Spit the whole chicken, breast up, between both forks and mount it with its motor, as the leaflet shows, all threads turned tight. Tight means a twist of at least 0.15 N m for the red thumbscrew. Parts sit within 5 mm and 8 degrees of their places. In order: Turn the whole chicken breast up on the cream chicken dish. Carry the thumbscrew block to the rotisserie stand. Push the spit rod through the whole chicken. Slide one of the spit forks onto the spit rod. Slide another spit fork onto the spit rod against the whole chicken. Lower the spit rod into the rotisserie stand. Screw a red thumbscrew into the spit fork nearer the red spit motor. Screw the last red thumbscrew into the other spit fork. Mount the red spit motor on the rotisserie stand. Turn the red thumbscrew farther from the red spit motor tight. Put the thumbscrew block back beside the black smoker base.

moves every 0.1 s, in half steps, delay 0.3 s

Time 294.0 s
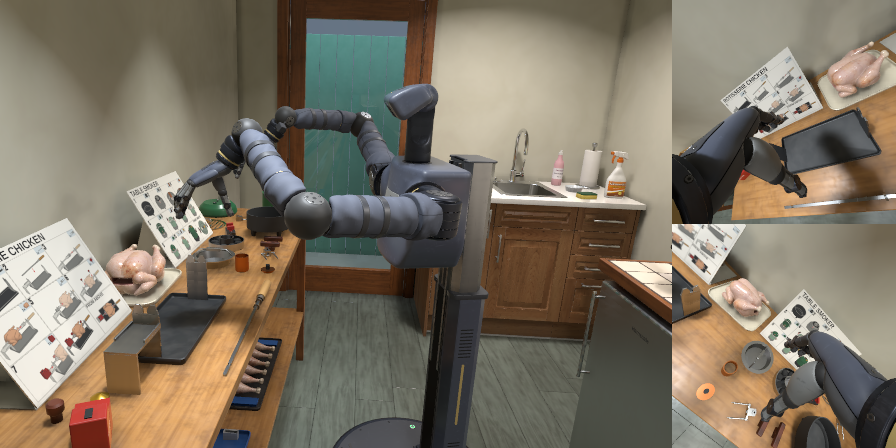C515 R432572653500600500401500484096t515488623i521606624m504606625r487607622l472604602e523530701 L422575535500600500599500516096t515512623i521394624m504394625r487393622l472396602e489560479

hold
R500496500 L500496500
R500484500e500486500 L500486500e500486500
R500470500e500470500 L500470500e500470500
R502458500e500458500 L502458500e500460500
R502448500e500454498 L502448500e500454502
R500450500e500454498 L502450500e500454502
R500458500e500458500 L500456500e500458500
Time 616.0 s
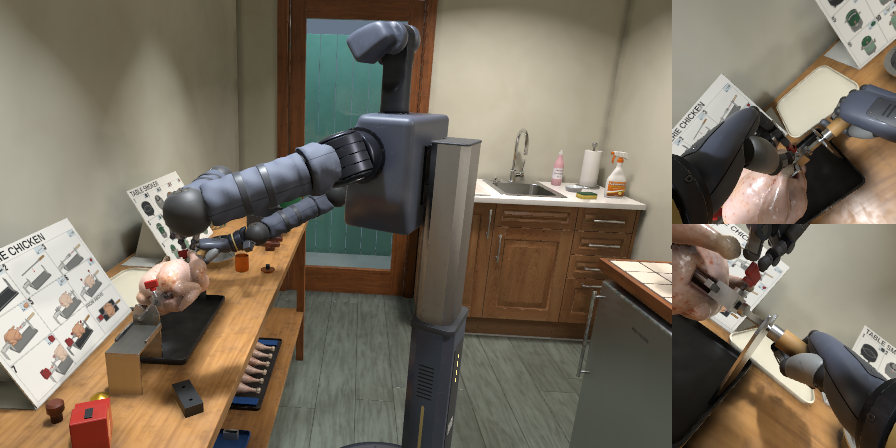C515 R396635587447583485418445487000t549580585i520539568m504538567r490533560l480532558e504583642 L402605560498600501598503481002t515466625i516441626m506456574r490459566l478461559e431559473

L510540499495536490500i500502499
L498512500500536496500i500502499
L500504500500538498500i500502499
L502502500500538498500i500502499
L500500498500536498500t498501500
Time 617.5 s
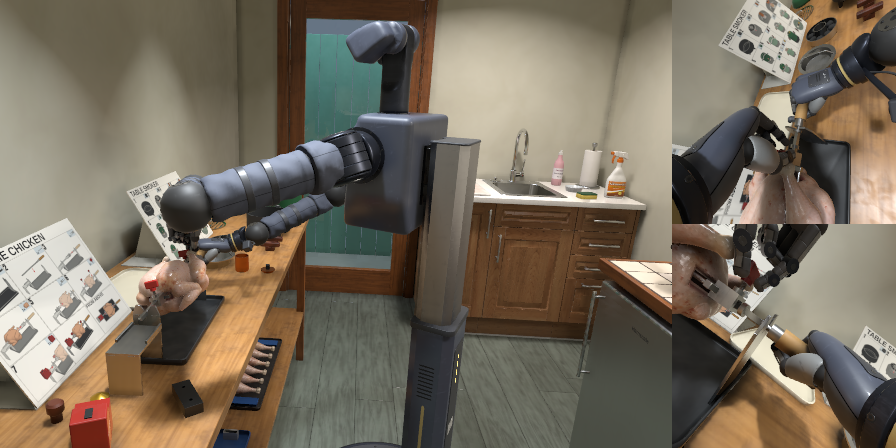C515 R396635587447584485417445486000t549580585i520539567m504538567r490533560l480532558e504582642 L404610561502600499557498418000t517464624i516440626m506456574r490459566l478461559e434554463

L497504494500534498500t493506500
L495504494500536500500
L495506494500536500500t493507501e496490502
L493506495502538500500
L493506495502538500500t493508501
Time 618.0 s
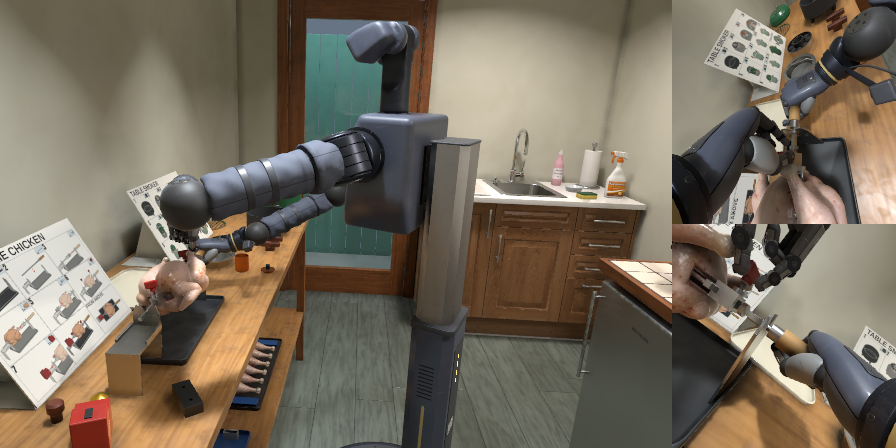C515 R396635587447584485417445486000t549580585i520539567m504538567r490533560l480532558e503582641 L404610561502600499538498407001t515464624i516440626m506456574r490459566l478461559e434553463

L495508494502538500500
L493508495502538500500
L493508495502538500500
L493508495502538498500t493508501
L493506495502536498500
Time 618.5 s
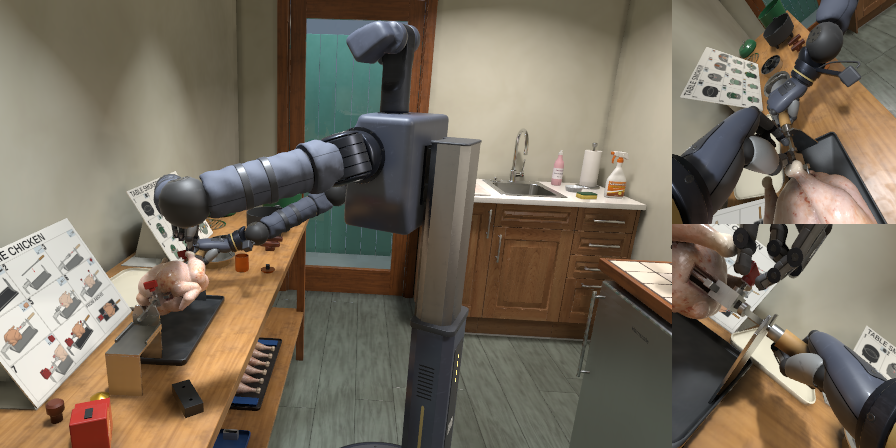C515 R396635587448584485417446486000t549580585i520539567m504538567r490533560l480532558e503582641 L404610561502600499504499400001t515465624i516440626m506456574r490459566l478461559e432552465

L494506497500536500500t493509501
L494506497502538500500
L492506499502538500500t493510501
L492506501502536500500
L492506501500536500500
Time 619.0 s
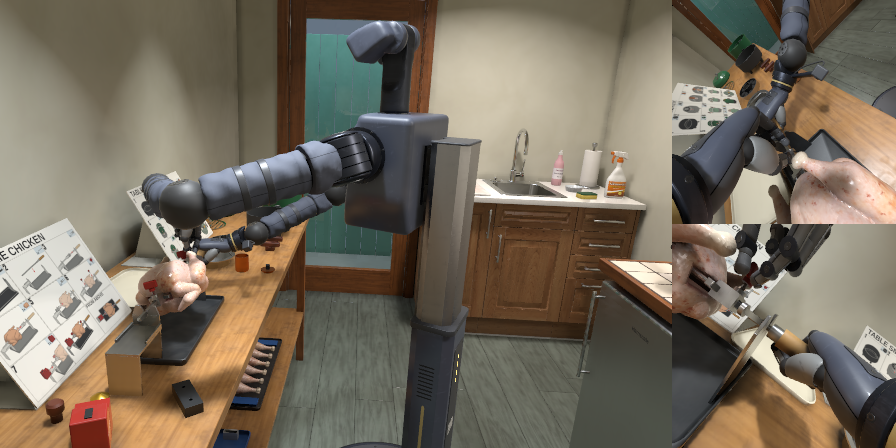C515 R396635587448584485417446486000t549580585i520539567m504538567r490533560l480532558e503582642 L404610560503600498471499404001t515465624i516440626m506456574r490459566l478461559e431554470

L492506501500538500500t491509501e487498533
L492506505502538500500
L490506505502538502500t489508501
L490506505502538502500
L490506505502538500500t487508501
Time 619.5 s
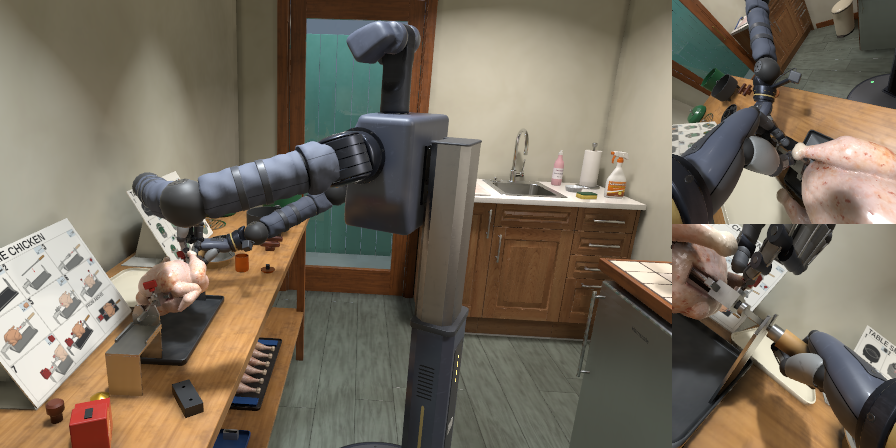C515 R395635587448584485417446486000t550580585i520539567m504538567r490533560l480532558e503581642 L404610560503600498440500420003t518466624i516440626m506456574r490459566l478461559e428555478

L491504507502536500500t486508501
L491504507502536500500t485510501
L491504509502534500500t484511500
L493506509500526500500t483512500
L491504509500518502500t483513500
